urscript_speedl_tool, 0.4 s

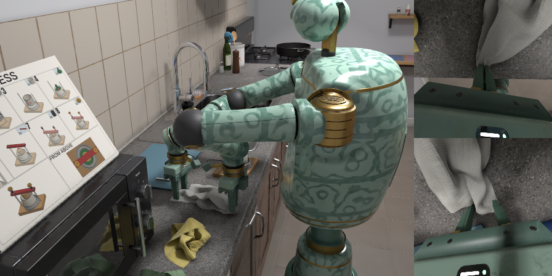R -118 708 1197, 0 100 -1, -48 -1 -88, 43. L 58 700 1085, -1 100 0, 50 0 87, 2. Base. Camera 726, -1 39 92, 100 4 0

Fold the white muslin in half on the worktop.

speedl(in_tool([0.000, 0.000, 0.015, 0.00, 0.00, 0.00]), a=5) # right
rq_move(156) # right
speedl(in_tool([0.000, 0.000, 0.000, 0.00, 0.00, 0.00]), a=5) # left
rq_move(255) # left
set_base([0.000, 0.000, 0.000])
